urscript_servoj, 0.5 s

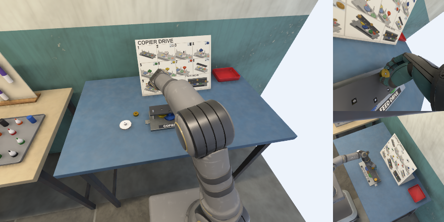R joints -33 21 -24 95 -31 56 85, 532 14 75, 0 0 -100, 53 -85 -1, 20, tips 14 23 104, 20 56 105, 5 55 105. Torso joints 441. Base. Head -9 47. Camera 19 146 574, 68 -11 -73, -16 -99 0
servoj([-0.5733, 0.3612, -0.4159, 1.6523, -0.5484, 0.9816, 1.4757])
rq_move(191)
set_thumb([0.014, 0.023, 0.104])
set_index([0.020, 0.056, 0.105])
set_middle([0.005, 0.055, 0.105])
set_torso([0.441])
set_base([0.000, 0.000, 0.0000])
set_head([-0.1609, 0.8140])

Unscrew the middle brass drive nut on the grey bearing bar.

servoj([0.0040, 0.1706, -0.0100, 1.8658, 0.0872, 0.4695, -0.1251])
rq_move(240)
set_thumb([0.014, 0.039, 0.099])
set_index([0.019, 0.047, 0.102])
set_middle([0.005, 0.047, 0.102])
set_base([0.000, 0.000, 0.0002])
